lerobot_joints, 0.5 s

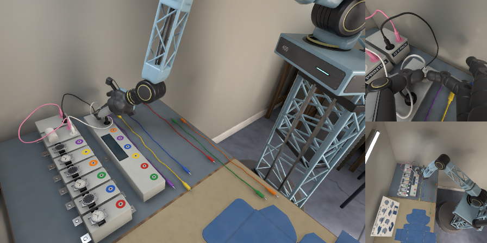R joints 2 67 3 98 38 -45 77, 889 -114 74, 70 -42 -57, -52 -86 -1, 3, tips 0 -16 159, 30 94 176, 0 11 161, -30 95 176. Torso joints 694. Base. Camera 756 662 612, -22 -76 -61, -97 21 9
{"j1.pos": 2.1, "j2.pos": 67.2, "j3.pos": 3.0, "j4.pos": 98.4, "j5.pos": 38.4, "j6.pos": -44.8, "j7.pos": 76.9, "grip.pos": 2, "thumb_x.pos": 0.0, "thumb_y.pos": -15.9, "thumb_z.pos": 159.4, "index_x.pos": 30.3, "index_y.pos": 94.3, "index_z.pos": 176.2, "middle_x.pos": 0.0, "middle_y.pos": 10.7, "middle_z.pos": 161.2, "ring_x.pos": -30.3, "ring_y.pos": 95.0, "ring_z.pos": 176.2, "t1.pos": 694.2, "forward.pos": 0.0, "left.pos": 0.0, "turn_left.pos": 0.0}

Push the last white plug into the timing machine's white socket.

{"j1.pos": 2.1, "j2.pos": 67.8, "j3.pos": 3.0, "j4.pos": 98.1, "j5.pos": 38.2, "j6.pos": -45.1, "j7.pos": 77.0, "grip.pos": 0, "thumb_x.pos": 0.0, "thumb_y.pos": 6.8, "thumb_z.pos": 141.4, "index_x.pos": 30.3, "index_y.pos": 94.1, "index_z.pos": 176.2, "middle_x.pos": 0.0, "middle_y.pos": -23.1, "middle_z.pos": 134.2, "ring_x.pos": -30.3, "ring_y.pos": 94.7, "ring_z.pos": 176.4, "t1.pos": 694.1, "forward.pos": -0.2, "left.pos": 0.0, "turn_left.pos": 0.0}
